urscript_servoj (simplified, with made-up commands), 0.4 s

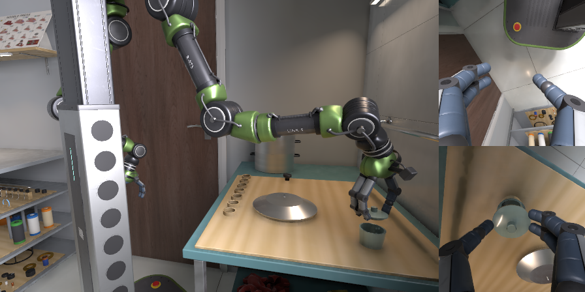R joints 74 20 77 28 -70 132, 282 -743 898, -1 1 -100, -88 48 2, 52, tips 0 -37 145, 12 33 146, -12 33 146. L joints -2 -40 101 1 -92 1, 107 218 712, 15 0 -99, -99 0 -15, 64, tips 0 41 145, 12 -40 146, -12 -40 146. Torso joints 714. Base. Camera -374 -878 1163, 69 70 -18, 71 -70 -1
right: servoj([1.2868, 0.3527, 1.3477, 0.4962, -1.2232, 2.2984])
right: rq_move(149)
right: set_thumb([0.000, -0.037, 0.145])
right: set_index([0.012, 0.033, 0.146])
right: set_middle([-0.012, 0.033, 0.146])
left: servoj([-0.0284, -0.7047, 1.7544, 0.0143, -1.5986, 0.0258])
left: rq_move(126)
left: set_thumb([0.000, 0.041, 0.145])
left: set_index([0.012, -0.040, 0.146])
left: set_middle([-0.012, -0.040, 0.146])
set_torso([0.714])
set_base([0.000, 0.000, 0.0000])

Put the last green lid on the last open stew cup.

right: servoj([1.2888, 0.3520, 1.3141, 0.5066, -1.1948, 2.2771])
right: rq_move(179)
right: set_thumb([0.000, -0.030, 0.144])
right: set_index([0.012, 0.028, 0.146])
right: set_middle([-0.012, 0.028, 0.145])
left: servoj([-0.0266, -0.7047, 1.7542, 0.0137, -1.5984, 0.0244])
left: rq_move(125)
set_base([0.000, 0.000, 0.0004])
